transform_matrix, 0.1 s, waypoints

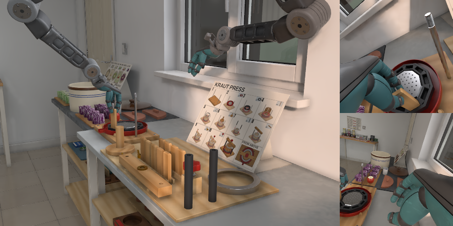R 399 -67 312, -3 45 -89, 87 45 20, 20, tips 15 29 124, 23 64 125, 6 64 126, -10 40 66. L 391 292 134, 2 1 -100, -86 51 -1, 7, tips 15 -35 125, 24 -57 126, 6 -58 126, -10 -43 56. Base. Camera -1046 -229 466, 96 17 -22, 18 -98 0
right matrix: -0.489 0.872 -0.027 0.399 0.773 0.447 0.450 -0.067 0.405 0.199 -0.893 0.312; gripper: 0.020; thumb: 0.015 0.029 0.124; index: 0.023 0.064 0.125; middle: 0.006 0.064 0.126; ring: -0.010 0.040 0.066
left matrix: -0.509 -0.861 0.016 0.391 -0.861 0.509 0.010 0.292 -0.016 -0.009 -1.000 0.134; gripper: 0.007; thumb: 0.015 -0.035 0.125; index: 0.024 -0.057 0.126; middle: 0.006 -0.058 0.126; ring: -0.010 -0.043 0.056
base: 0.000 0.000 0.000

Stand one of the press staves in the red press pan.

right matrix: -0.489 0.872 -0.027 0.399 0.774 0.447 0.448 -0.067 0.402 0.198 -0.894 0.312; gripper: 0.021; index: 0.024 0.063 0.125; middle: 0.006 0.065 0.126
left matrix: -0.512 -0.859 0.018 0.391 -0.859 0.512 0.015 0.293 -0.022 -0.008 -1.000 0.129; gripper: 0.000; thumb: 0.016 -0.051 0.120; index: 0.022 -0.048 0.123; middle: 0.006 -0.051 0.123; ring: -0.010 -0.042 0.056
